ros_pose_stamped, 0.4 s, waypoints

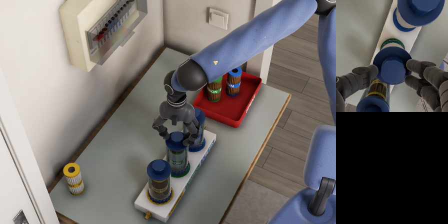R 571 77 1088, 1 0 -100, -68 -73 0, 47, tips 0 -35 176, 15 34 178, -15 34 178. Camera -287 648 2472, 54 -34 -77, -55 -84 -1
pose: {position: {x: 0.5712, y: 0.0765, z: 1.0885}, orientation: {x: -0.930, y: 0.368, z: -0.003, w: 0.001}}
gripper: {position: 0.0469}
thumb: {thumb_x: 0.0000, thumb_y: -0.0354, thumb_z: 0.1762}
index: {index_x: 0.0152, index_y: 0.0337, index_z: 0.1779}
middle: {middle_x: -0.0152, middle_y: 0.0341, middle_z: 0.1778}

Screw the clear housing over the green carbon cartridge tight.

pose: {position: {x: 0.5697, y: 0.0753, z: 1.0886}, orientation: {x: -1.000, y: -0.026, z: -0.003, w: 0.001}}
gripper: {position: 0.0472}
thumb: {thumb_x: 0.0000, thumb_y: -0.0355, thumb_z: 0.1761}
index: {index_x: 0.0152, index_y: 0.0335, index_z: 0.1779}
middle: {middle_x: -0.0152, middle_y: 0.0343, middle_z: 0.1777}
